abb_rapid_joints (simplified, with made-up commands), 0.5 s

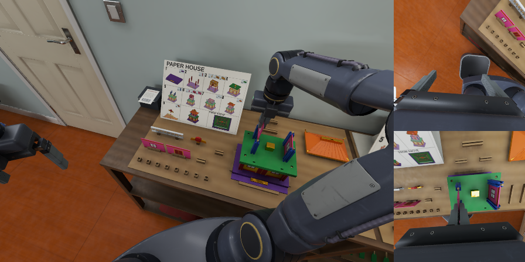R joints 5 2 -8 103 -20 72 26, 368 -356 264, 0 0 -100, -55 -83 0, 2. L joints -17 -8 -8 100 -21 91 9, 324 278 362, 0 0 -100, 0 -100 0, 110. Torso joints 478. Base. Camera 44 -22 727, 60 -18 -78, -29 -96 0
T_ROB_R: MoveAbsJ [5.2,2.3,-7.9,102.6,-20.4,71.6,26.4], v10, fine, tool0;
T_ROB_R: g_MoveTo 2.1;
T_ROB_L: MoveAbsJ [-16.8,-7.9,-7.6,100.1,-20.9,91.1,9.4], v10, fine, tool0;
T_ROB_L: g_MoveTo 110.0;
Set_torso [478.5];
Set_base [0.0,0.0,0.0];

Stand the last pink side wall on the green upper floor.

T_ROB_R: MoveAbsJ [7.2,6.0,-9.6,108.5,-21.0,61.3,26.3], v150, fine, tool0;
T_ROB_R: g_MoveTo 0.1;
